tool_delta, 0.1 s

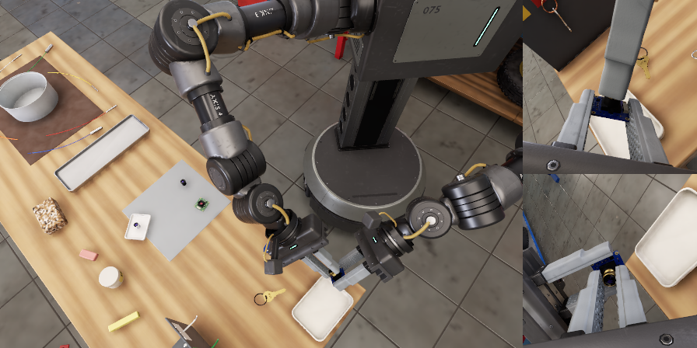R 93 678 155, 65 64 -42, -75 62 -23, 13. L 113 698 143, -76 50 -41, -5 59 81, 31. Camera 819, -6 87 49, 100 6 0

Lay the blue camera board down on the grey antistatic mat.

R499500501500500562496 L500500500500500500490
